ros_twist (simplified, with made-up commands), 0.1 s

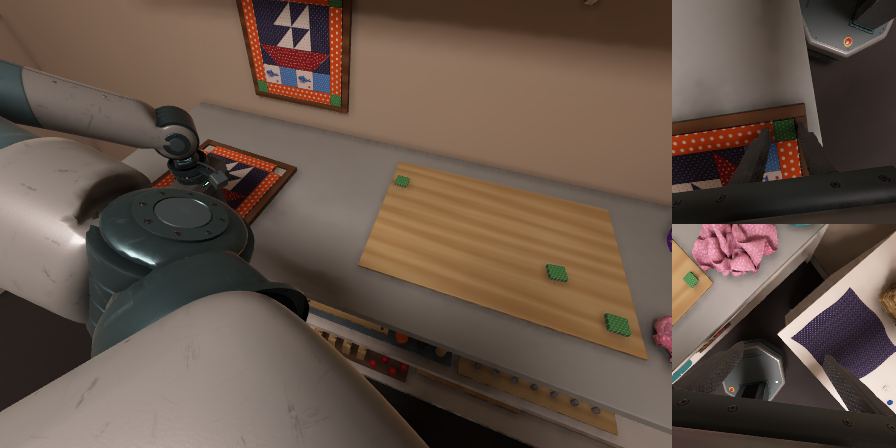R 452 -365 274, 0 0 -100, -32 -95 0, 128. L 151 582 35, 0 0 -100, -89 -45 0, 43. Base. Head 52 50. Camera 99 62 581, 39 51 -77, 79 -61 0

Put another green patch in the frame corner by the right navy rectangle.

right_twist: {linear: {x: -0.003, y: -0.002, z: 0.001}, angular: {x: 0.00, y: 0.00, z: 0.00}}
right_gripper: {position: 0.128}
left_twist: {linear: {x: 0.162, y: -0.062, z: 0.084}, angular: {x: -0.01, y: 0.01, z: 0.05}}
left_gripper: {position: 0.043}
cmd_vel: {linear: {x: 0.000, y: 0.000}, angular: {z: 0.00}}
head: {pan: 0.00, tilt: 0.00}
